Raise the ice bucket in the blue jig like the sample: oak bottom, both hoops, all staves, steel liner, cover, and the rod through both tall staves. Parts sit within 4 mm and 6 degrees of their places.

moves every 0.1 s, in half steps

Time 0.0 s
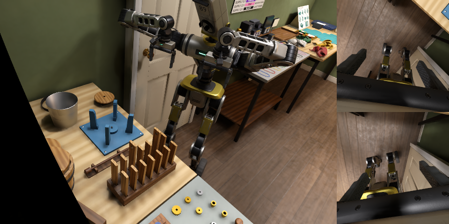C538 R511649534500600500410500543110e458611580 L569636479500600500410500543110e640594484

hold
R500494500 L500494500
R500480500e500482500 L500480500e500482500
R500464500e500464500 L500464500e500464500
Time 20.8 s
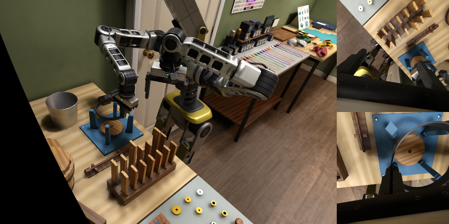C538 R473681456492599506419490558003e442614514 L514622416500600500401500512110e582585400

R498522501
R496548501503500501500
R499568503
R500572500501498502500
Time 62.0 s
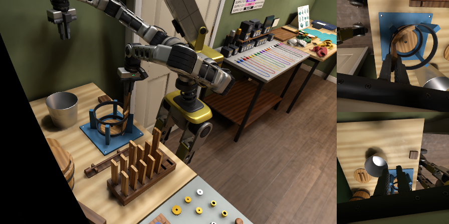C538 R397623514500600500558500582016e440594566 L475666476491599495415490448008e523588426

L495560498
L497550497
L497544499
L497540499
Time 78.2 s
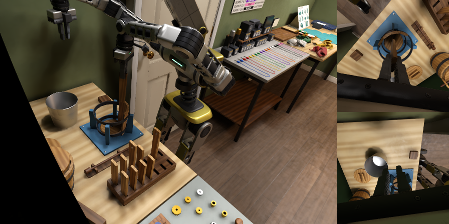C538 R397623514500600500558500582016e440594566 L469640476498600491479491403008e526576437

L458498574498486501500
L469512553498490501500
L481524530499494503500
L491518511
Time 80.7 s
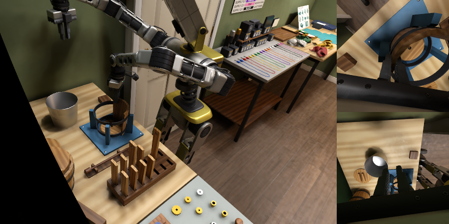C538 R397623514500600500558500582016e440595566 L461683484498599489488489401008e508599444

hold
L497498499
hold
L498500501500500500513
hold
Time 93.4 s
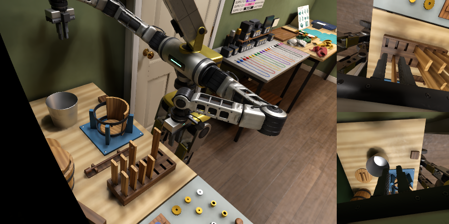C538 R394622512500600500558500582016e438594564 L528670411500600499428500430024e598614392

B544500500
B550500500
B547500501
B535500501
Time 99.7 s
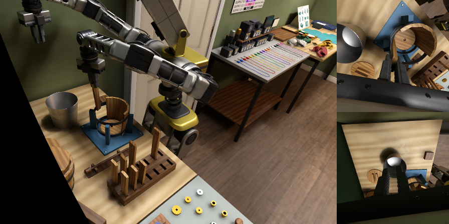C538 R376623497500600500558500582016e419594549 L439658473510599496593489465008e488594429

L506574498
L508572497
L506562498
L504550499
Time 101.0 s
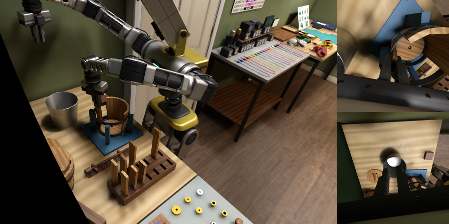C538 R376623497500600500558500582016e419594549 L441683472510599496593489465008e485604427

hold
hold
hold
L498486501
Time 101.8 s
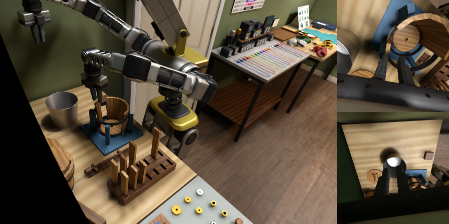C538 R376623497500600500558500582016e419594549 L442672468508600495585490449021e488599424

L536478414501566502500e544474419
L544492400503568501500e554486405
L547498397503568501500
L547498397503568501500
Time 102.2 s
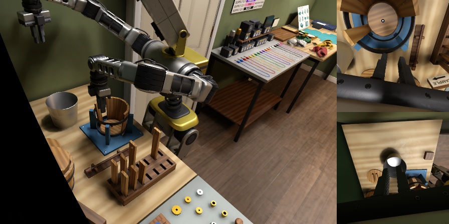C538 R376623497500600500558500582016e419595549 L452670447503600493550492414024e499595405

L545496398504568501500
L547496397504568501500
L547496397502568499500
L547496397502570499500
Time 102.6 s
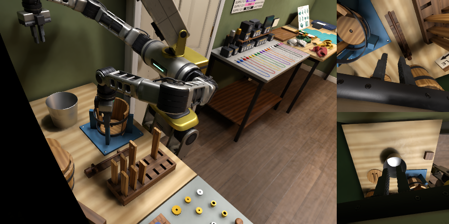C538 R376623497500600500558500582016e419595549 L463669425500600495501495400024e517598387

L546498400504570499500e593520443
L548498399504568499500e592520454
L547496397503568497500e591522463
L547498402503568497500
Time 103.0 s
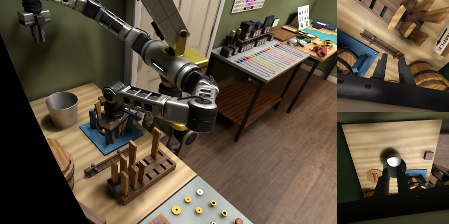C538 R376623497500600500558500582016e419594549 L472668406499600498458498409024e538603377

L545498409501564497500
L542506437501548497500
L537520479499528498500
L527522504500512500500
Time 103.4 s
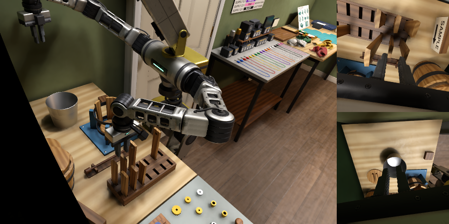C538 R376623497500600500558500582016e419594549 L482671393500600500428500430024e551608374

hold
L503502501
hold
hold
L501524502
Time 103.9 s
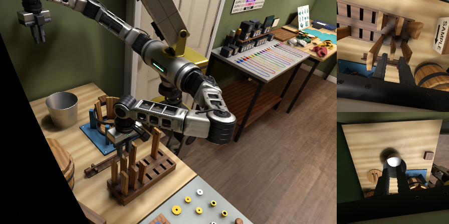C538 R376623497500600500558500582016e419594549 L483672393500600500428500430024e552609374

L501548502499500498500
L500556500
L498546501e493508498
L500528500e496504499
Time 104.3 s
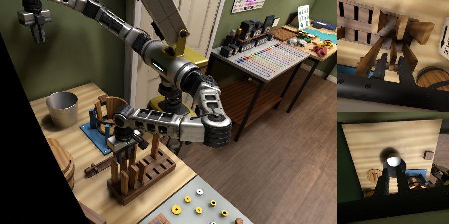C538 R376623497500600500558500582016e419594549 L483682394501600500428501430024e551612373

L500508500498502501475
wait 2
L500500500
L500496500
L500474500
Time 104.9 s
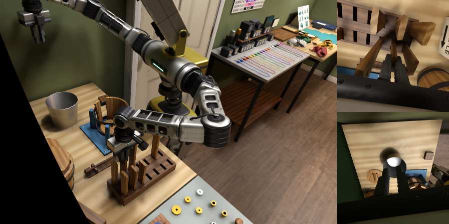C538 R376623497500600500558500582016e419594549 L483682394501600499428500431008e550612373

L500448500500498500500
L497432503500494500500
L491430511500486500500
L473436532500462500500
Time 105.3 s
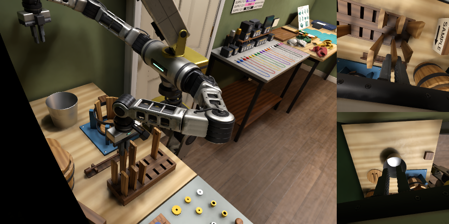C538 R376623497500600500558500582016e419594549 L482670395500600499431500427008e551608374

L455442553500434500500e443454519
L444448570498418501500e427446529
L441456580498412501500e422446537
L443464587496410501500e418452545
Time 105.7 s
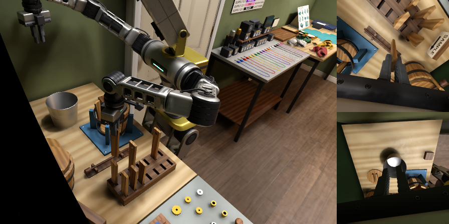C538 R376623497500600500558500582016e419594549 L471658408501600498480499402008e536597379

L444470589496410501500e417456554
L444474591496410501500
L444474591496412499500
L445476593496412499500
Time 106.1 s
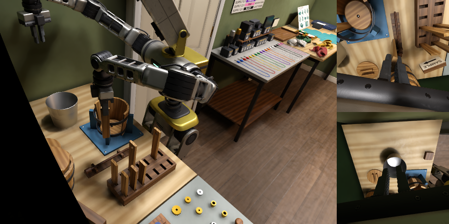C538 R376623497500600500558500582016e419594549 L459652427503600496545495411008e518588392

L445476593497412499500
L445476593497412497500
L445476593497412497500
L448478590497414497500
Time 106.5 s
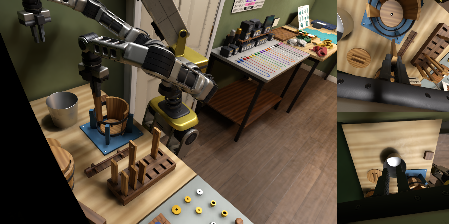C538 R376623497500600500558500582016e419594549 L446647447508600496590491457008e503583412

L453478584499420498500
L461482571499434498500
L468486555501450497500
L483492529502470499500
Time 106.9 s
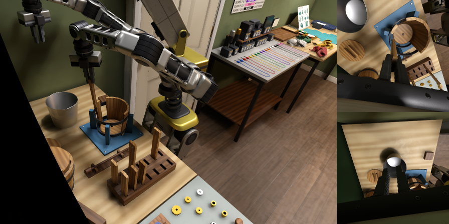C538 R376623497500600500558500582016e419594549 L437643463511599500599489505008e495584428

L494498508500490500500
hold
L500500500
L500504500
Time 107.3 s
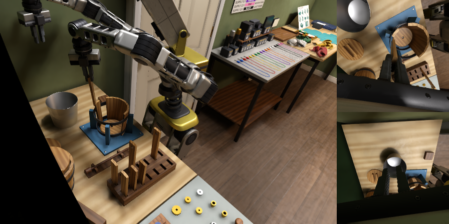C538 R376623497500600500558500582016e419594549 L437643464511599501599489509008e494584429

L502520499
L504540499
L506556498e495510491
L506564500e493512492
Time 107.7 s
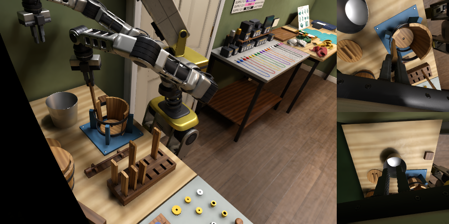C538 R376623497500600500558500582016e419594549 L437649464511599501599489509008e493586428

L507570502e491518492
L506574500
L506574500
L504572501
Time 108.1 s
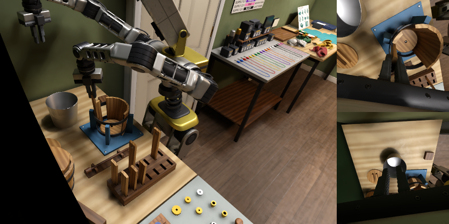C538 R376623497500600500558500582016e419594549 L439666464511599501599489509008e491591426

L504562501
L504550501e489528491
L504544501e489532487
L502538499e490528491
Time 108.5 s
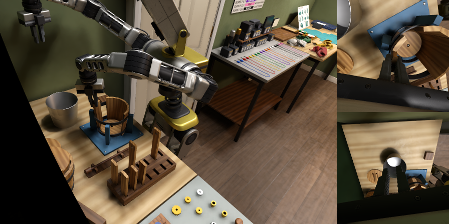C538 R376622497500600500558500582016e419594549 L440678464511599501599489509008e488597425

L502530499
L502522499
L503514501
hold
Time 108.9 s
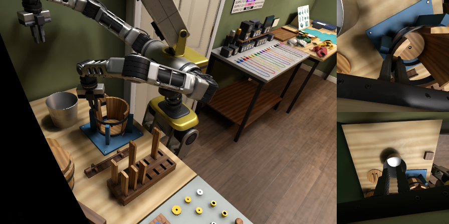C538 R376623497500600500558500582016e419594549 L440683464511599501599489509008e487600424

hold
L500500500500500500513
hold
hold
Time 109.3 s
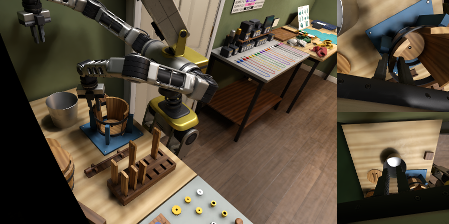C538 R376623497500600500558500582016e419594549 L440683464511599501599489509021e487600424

hold
L498486501
L496460499
L498434494500494500503
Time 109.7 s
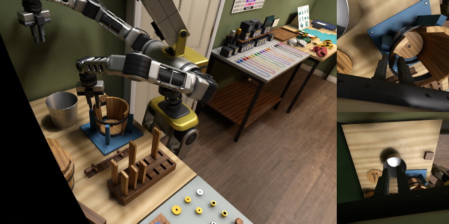C538 R376623497500600500558500582016e419594549 L439679464511599501599489509021e488598424

L507422485500488500500
L528432465501482502500
L550456436501478502500
L565476419501478502500
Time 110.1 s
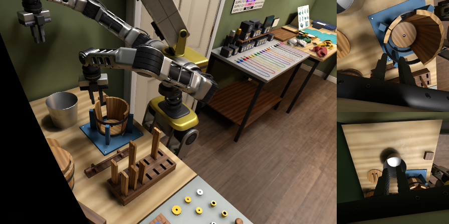C538 R376623498500600500558500582016e419594549 L445666457509600502597491521024e497588416

L571488412499480503500
L571492412499480503500
L571492412499480503500
L571492412499480503500
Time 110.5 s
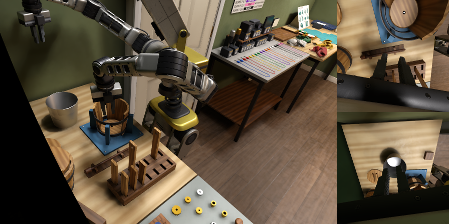C538 R376623497500600500558500582016e419594549 L463663436506600503592494538024e514581401

L571492412498480501500
L569492411498480501500
L569492411496480501500
L571494410496480501500
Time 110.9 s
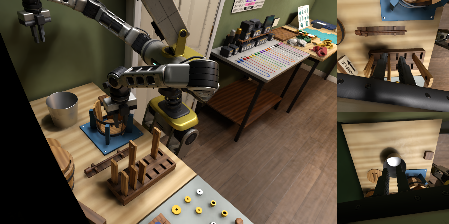C538 R376623497500600500558500582016e419594549 L478661417503600502586496551024e535580390

L571494410499480503500e607524459
L571492410499480503500e610552452
L571492410496480501500e610576452
L566508416496480501500e596590461
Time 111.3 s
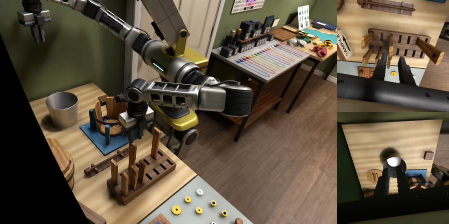C538 R376623497500600500558500582016e419594549 L494660399500600502577499563024e560590381

L557532426496482499500e578586473
L541548446497488499500e551572483
L522554471497494499500e526548489
L509544489
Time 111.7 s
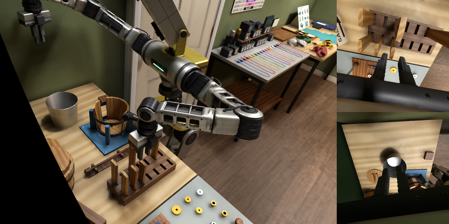C538 R376622497500600500558500582016e419594549 L501668390500600501572500569024e572605377

L502522495
hold
hold
hold
L500524500e501514496
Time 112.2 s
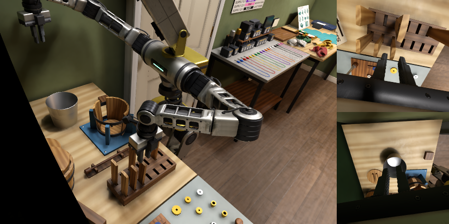C538 R376623497500600500558500582016e419594549 L502671389501600500572500569024e572606376

L500548500e499526492
L500554500e493528492
L500546500e498516494
L500528500501498502500
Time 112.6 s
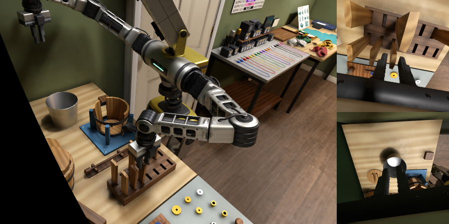C538 R376623497500600500558500582016e419594549 L502681389501600500572500569024e571611375

L501510502501500502475
L500500500500500500500
hold
hold
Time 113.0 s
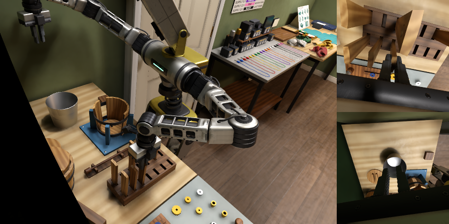C538 R376623497500600500558500582016e419594549 L502683389500600500572500570008e571612375

L500494500
L500472500
L501448502
L506434504500506500500
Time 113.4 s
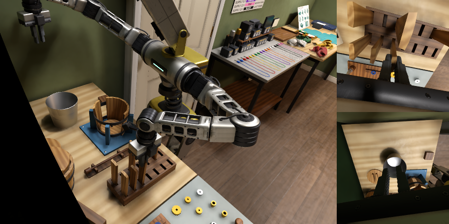C538 R376623497500600500558500582016e419594549 L502677389500600500572500570008e572610375

L511434513500518500500
L518444534500548500500
L517456556500578500500
L492464568500594500500e475468500
